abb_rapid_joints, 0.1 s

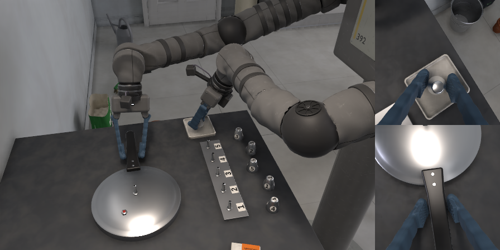R joints 64 9 -49 45 -140 93 -96, 715 -52 31, 10 43 -90, 99 0 11, 33. L joints 75 6 -95 95 -150 82 31, 507 -154 35, 34 -28 -90, -65 -76 0, 30. Camera 685 650 666, -14 -77 -62, -98 19 -2
T_ROB_R: MoveAbsJ [63.8,9.3,-49.3,45.1,-140.2,93.0,-96.0], vmax, fine, tool0;
T_ROB_R: g_MoveTo 32.9;
T_ROB_L: MoveAbsJ [74.8,5.8,-95.0,94.6,-150.3,81.7,31.5], vmax, fine, tool0;
T_ROB_L: g_MoveTo 30.3;

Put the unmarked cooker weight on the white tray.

T_ROB_R: MoveAbsJ [63.6,9.3,-49.3,45.3,-140.3,92.8,-96.1], vmax, fine, tool0;
T_ROB_R: g_MoveTo 0.0;
T_ROB_L: MoveAbsJ [73.7,5.6,-95.5,93.9,-150.8,80.3,31.4], vmax, fine, tool0;
T_ROB_L: g_MoveTo 20.6;
